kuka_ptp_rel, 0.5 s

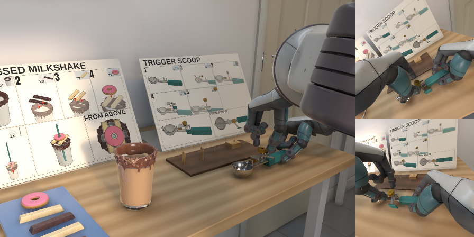R joints 119 36 -91 125 -148 61 -53, 679 133 17, 9 69 -71, 99 -13 0, 9, tips 24 36 153, 25 77 155, 9 55 78. L joints -21 118 61 128 67 -61 66, 683 214 75, 3 -1 -100, -99 13 -3, 14, tips 21 -34 153, 23 -82 155, 9 -55 93. Torso joints 269. Camera 223 967 396, 70 -66 -29, -68 -73 2

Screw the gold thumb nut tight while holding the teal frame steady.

R: PTP_REL {A1 -0.04, A2 0.01, A3 -0.02, A4 0.00, A5 -0.05, A6 -0.01, A7 0.02}
R: GRIP(0.0)
L: PTP_REL {A1 0.00, A2 5.14, A3 0.44, A4 0.72, A5 -1.95, A6 -13.16, A7 21.87}
